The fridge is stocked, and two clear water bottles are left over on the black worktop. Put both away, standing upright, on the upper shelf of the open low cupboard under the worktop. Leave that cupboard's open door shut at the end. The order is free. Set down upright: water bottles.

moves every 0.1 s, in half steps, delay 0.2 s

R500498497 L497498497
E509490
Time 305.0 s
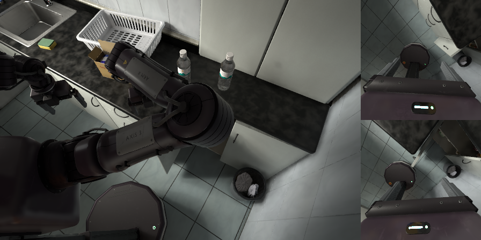C562 R458665344500600500597500523110e499575284 L380657344500600500597500523110e328549293

E530468
R497498497 L500500497 E552444
E560435
E547448
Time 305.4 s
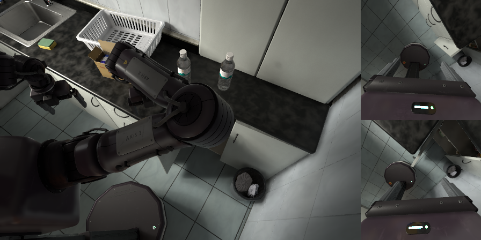C562 R458664344500600500597500523110e499575284 L380657344500600500597500523110e328549293

hold
L498498497
hold
hold
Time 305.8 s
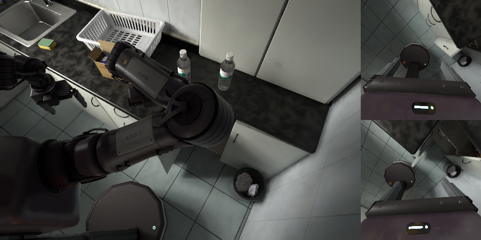C562 R458664344500600500597500523110e499575284 L380657344500600500597500523110e328549293

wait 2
R501494504504502499500e496494498
R503490512509504499500e493488490
R509482525516506499500e497492481
R513474537523508499500e501500476
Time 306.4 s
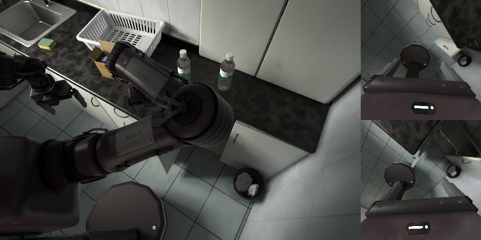C562 R459664345500600502598500522110e498574283 L380657344500600500597500523110e328549293

R516468549531510499500e503504472
R518464555535512498500
R521462556537514497500
R521462556538514499500
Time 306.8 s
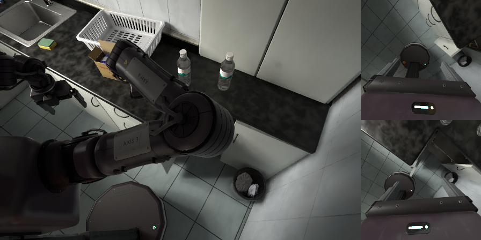C562 R462657356502597524599495513110e498574276 L380657344500600500597500523110e328549293

R519462557536514500500
R519462554535514498500
R519462554537514497500
R519460554537512497500
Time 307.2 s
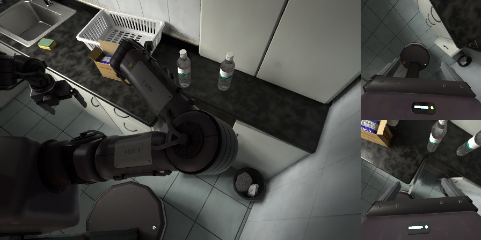C562 R467649369507587549600492500110e499577272 L380657344500600500597500523110e328549293

R518460553537512497500
R518458553538514499500
R518458553538514499500
R521458553537512497500
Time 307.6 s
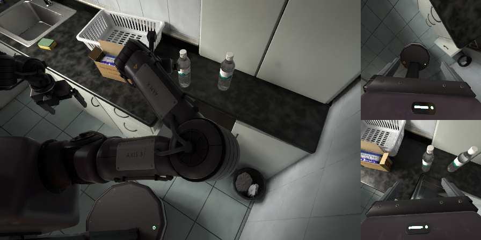C562 R471642380513572568599492490110e500580271 L380657344500600500597500523110e328549293

R521458553535512498500
R519458550535514498500e507508522
R518460545532512498500e507510522
R516466538528510498500
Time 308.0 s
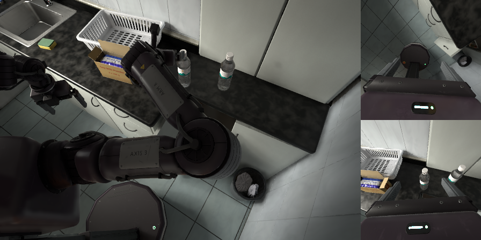C562 R477632394523549584597496476110e502582274 L380657344500600500597500523110e328549293

R509476525519506499500
R504484514512504499500
R502490503507502500500
hold
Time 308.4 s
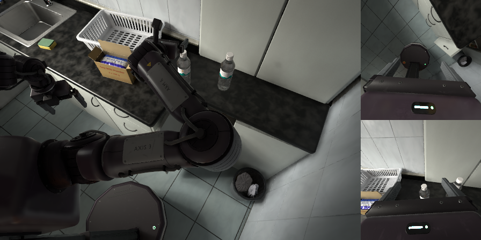C562 R480627401527536589596499471110e504585277 L380657344500600500597500523110e328549293

hold
hold
hold
hold
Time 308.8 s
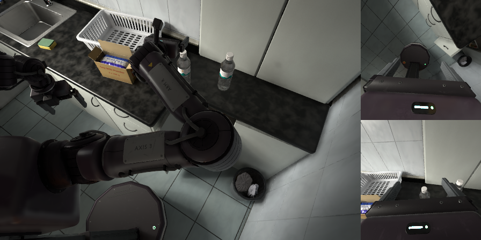C562 R480626401528534590596500470110e503585277 L380657344500600500597500523110e328549293

R496496498
R495496496
hold
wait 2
L499500498
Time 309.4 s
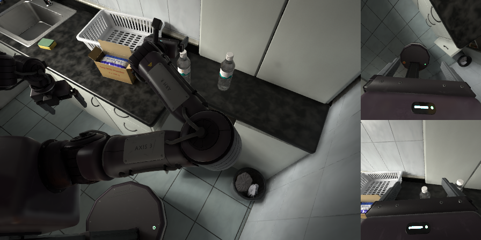C562 R480626401528534590596500470110e503585277 L380657344500600500597500523110e328549293

R498504497e499508503 L499506498e502510503
R498514497e499518503 L498516497e501520502
R498524497e499528503 L498526497e503528501
R499530498e501536502 L499532498e503536501
R499538498e502544503 L499540498e502542503
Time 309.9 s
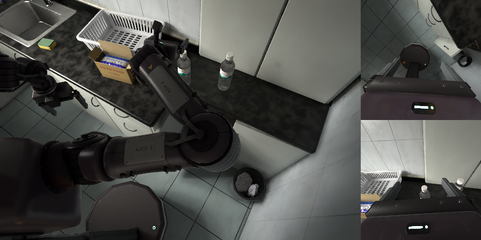C562 R480630401528534590596500470110e503588277 L379661344500600500597500523110e328553293

R498546497e502544503 L498546497e503544505
R498550497e501542504 L498550497e506546508
R498544497e501542504 L498544497e503544505
R499540496e502544503 L499542498e502544503
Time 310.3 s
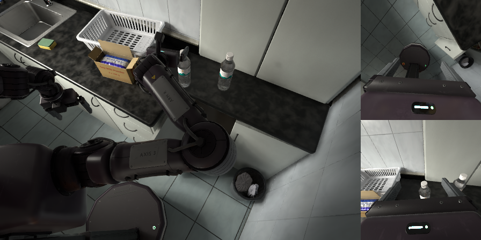C562 R480642401528534590596500470110e503597277 L379673344500600500597500523110e329563294

R498538497e501544502 L499540498e502542503
R498536497e501542504 L498538497e503542501
R499536498e501542504 L498538497e503542501
R499538498e502542503 L498540497e502542503
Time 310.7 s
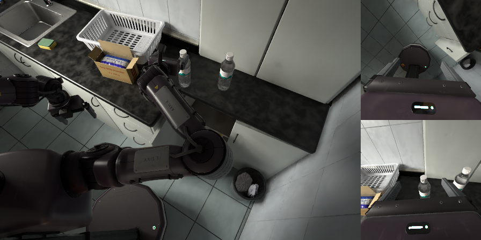C562 R480650401528534590596500470110e503606277 L379681344500600500597500523110e329572294

R498538497e502540503 L499538498e502540503
R498534497e501540502 L499536498e504540502
R498534497e501540502 L501536497e503540501
R499536498e499542503 L499538496e502542503
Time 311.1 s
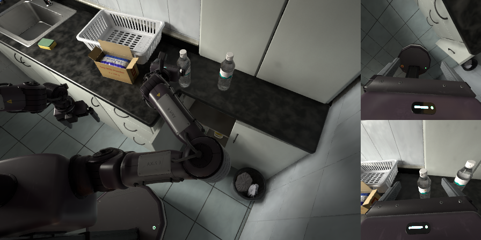C562 R480659401528534590596500470110e504615277 L379690344500600500597500523110e329581294

R499536498e499542503 L498538497e501542502
R498538497e501544502 L497540499e501542502
R499540496e501542502 L499540498e504542502
R499540498e501542504 L499540498e502542503
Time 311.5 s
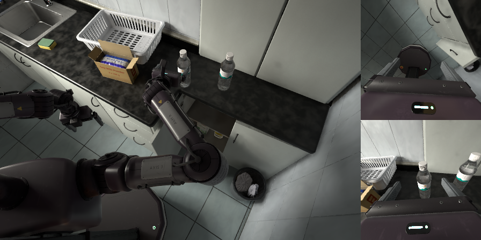C562 R480669401528534590596500470110e503624277 L379700344500600500597500523110e329590294

R499538498e501542504 L499540498e502542503
R498536497e501542502 L499538498e501542502
R498538497e501542502 L498538497e503542501
R498538497e501542504 L498538497e503542501
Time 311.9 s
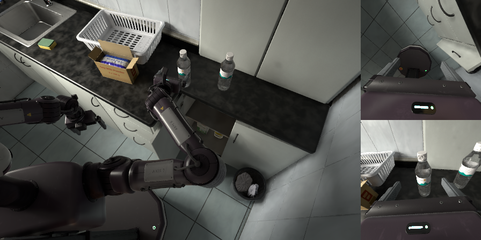C562 R480677401528534590596500470110e503633277 L379708344500600500597500523110e329599294

R499536498e501542504 L499538498e501542502
R499538498e501542502 L499540498e502542503
R499538498e501542502 L499538498e504542502
R498534497e501542502 L499536498e502540499
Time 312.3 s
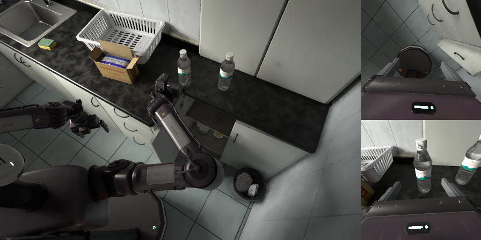C562 R480686401528534590596500470110e503642277 L379717344500600500597500523110e329608294

R498526497e501542502 L499528498e501538497
R499518498e501532502 L498520497e501530497
R499510498e499518503 L498512497e502518499
L499504498
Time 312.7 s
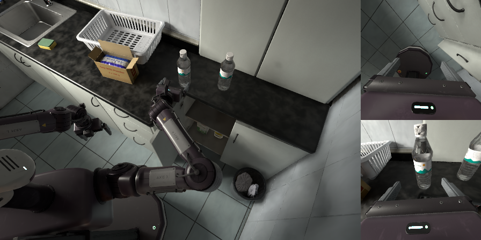C562 R480692401528534590596500470110e503651277 L379723344500600500597500523110e328616293

hold
hold
hold
R502500506
R506500516
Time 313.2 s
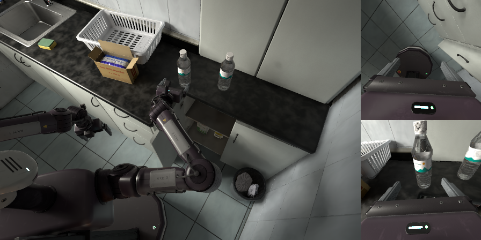C562 R480693401528534590596500470110e503651277 L379724344500600500597500523110e328616293

R512498533
R519498547
R524500558
R525498563
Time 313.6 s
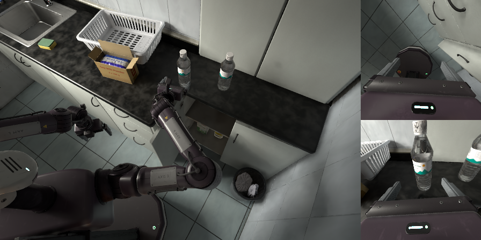C562 R483693409528534590596500470110e505655282 L379724344500600500597500523110e328616293

R521498553
R518498541
R511498531
R508498526502500499460
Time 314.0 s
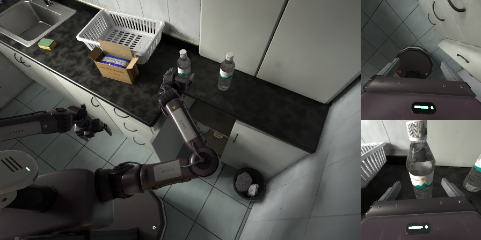C562 R488693421528534590596500470110e507664291 L379724344500600500597500523110e328616293

R506498523502500499460
R504498517500500500460
R502496506
R500496500500500500460
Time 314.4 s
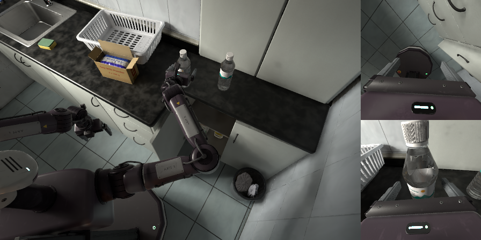C562 R489693426528534590596500471108e507670296 L379724344500600500597500523110e328616293

R498496497500500500460
hold
hold
hold
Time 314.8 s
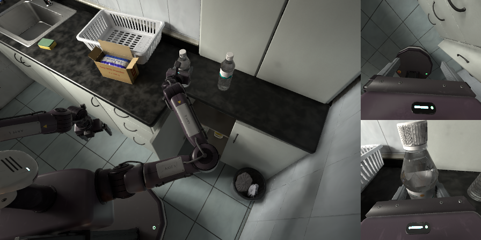C562 R490693427528534590595500470059e507671296 L379724344500600500597500523110e328616293

hold
R498498497
R498492497
R499486498
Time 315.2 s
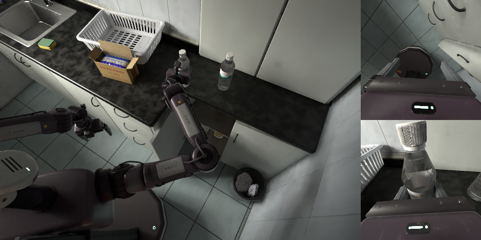C562 R490693427528534590595500470058e507671296 L379724344500600500597500523110e328616293

R499472498
R499458496
R498462494
R498472497
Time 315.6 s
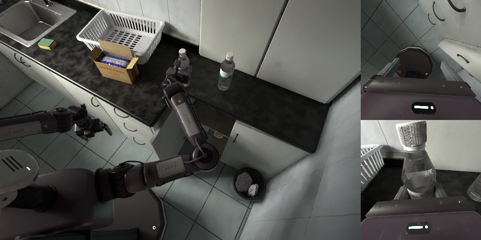C562 R490690427528535590596500471058e507672297 L379724344500600500597500523110e328616293

hold
R498492497502500499500
R499494496
hold
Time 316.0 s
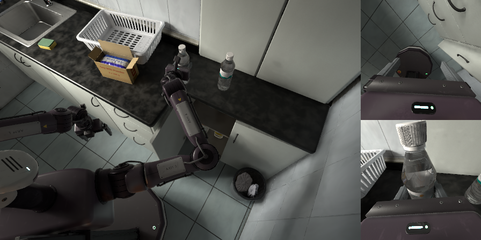C562 R490686427528535590596500471058e507674298 L380724344500600500597500523110e328616293

R498494494
R498494487
R499494474
R503492450
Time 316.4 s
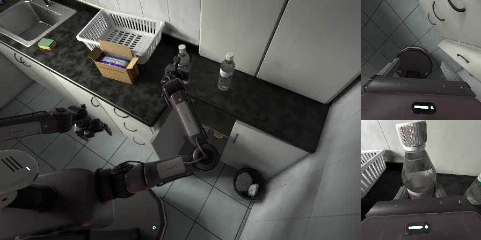C562 R490686426528534590596500470058e507672297 L380724344500600500597500523110e328616293

R506490429
R509490410
R512494398e475430397
R514496395e468446391
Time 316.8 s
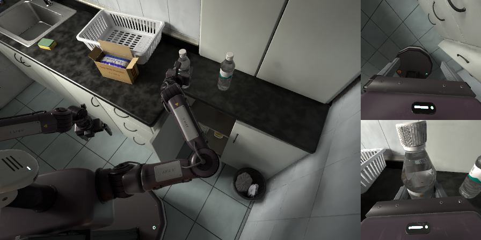C562 R491686415528534590596500471058e505655280 L379724344500600500597500523110e328616293

R512502396e464468392
R512520406e467490404
R510540421e481522421
R509564448e496532457
